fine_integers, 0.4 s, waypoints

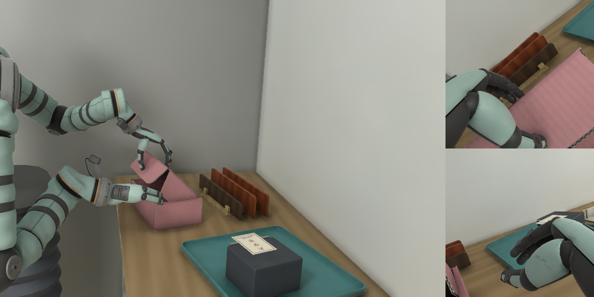R 376 -123 967, 83 32 -45, 45 -87 20, 18, tips 13 24 105, 18 55 105, 4 54 105. L 443 46 998, 2 -14 -99, -100 8 -3, 58, tips 13 -7 105, 18 -75 105, 3 -79 105. Base. Camera -22 -1098 1371, 50 83 -25, 86 -50 5
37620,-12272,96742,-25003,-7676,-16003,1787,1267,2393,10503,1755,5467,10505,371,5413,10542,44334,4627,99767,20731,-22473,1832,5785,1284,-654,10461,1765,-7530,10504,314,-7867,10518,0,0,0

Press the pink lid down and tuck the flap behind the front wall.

37594,-12271,96746,-25007,-7657,-16030,1829,1248,2325,10504,1753,5472,10510,373,5421,10539,44413,4623,99132,21174,-23185,3465,3808,1282,-1360,10465,1772,-6741,10495,315,-7486,10518,0,-6,3
